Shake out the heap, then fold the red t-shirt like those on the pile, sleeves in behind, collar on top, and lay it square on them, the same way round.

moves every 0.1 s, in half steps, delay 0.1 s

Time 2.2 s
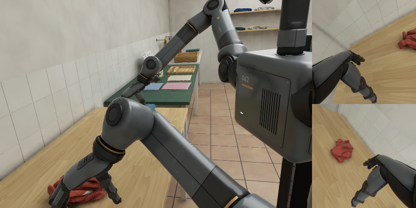C519 R468582483500600501402500481096t517487622i529606624m506607625r482607621e563486505 L456583349500600500598500520096t517513622i529394623m506393625r482393621e544564295

hold
B500500498
B500500493
B500500486
B500500479
L500500503 B500500472
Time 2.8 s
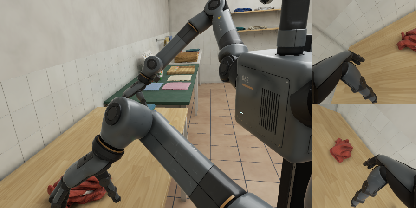C519 R469582485500600501401500483096t517487622i529606624m506607625r482607621e565486506 L455583351500600500598500518096t517513622i529394623m506393625r482393621e542564296

R500500503 B500500466
R501500501 B500500460
R501500501 B500500454
L500498503 B500500449
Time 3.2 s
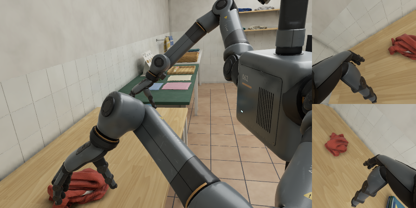C519 R478582498500600501400500493096t517487622i529606623m506607625r482607621e575486509 L451583366500600500600500509096t517513622i529394623m506393625r482393621e532565302

R501500501 B500500443
B500500438
B500500434
B500500430
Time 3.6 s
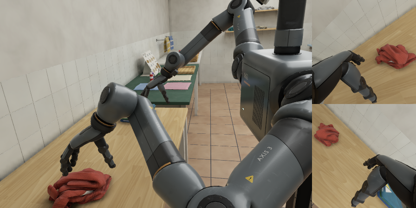C519 R496582517500600501400500509096t517487622i529606623m506607625r482607621e594486511 L446583391500600500600500492096t517513622i529394623m506393625r482393621e515564314

B500500426
R503498500 B500500423
L501500501 B500500420
B500500418
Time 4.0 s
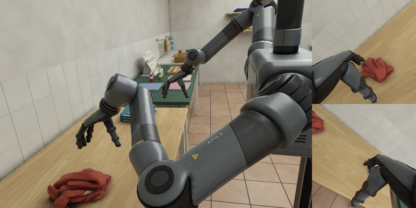C519 R523582536500600501405500531096t517487622i529606623m506607625r482607621e617486509 L447583425500600500595500470096t517513622i529394623m506393625r482393621e498564335

B500500416
B500500415
R500500500 B500500413
B500500413
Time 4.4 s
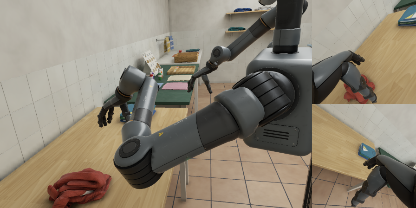C519 R558582551500600501415500553096t517487622i529606623m506607625r482607621e643486501 L457583461500600500585500448096t517513622i529394623m506393625r482393621e484564362

B500500414
B500500415
B500500417
B500500420
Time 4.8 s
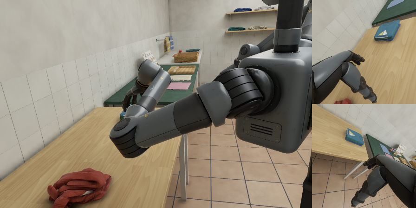C519 R597582556500600501432500573096t517487622i529606623m506607625r482607621e666486487 L477583495500600500569500428096t517513622i529394623m506393625r482393621e477564392

B500500423
B500500425
B500500428
B500500432
